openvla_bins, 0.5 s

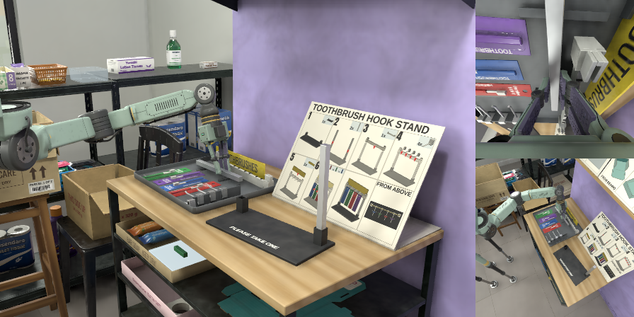R -53 32 1531, 22 98 2, 78 -18 60, 15. Base. Camera 1350, 0 -96 -29

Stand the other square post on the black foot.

129 104 115 137 135 128 0 128 128 128
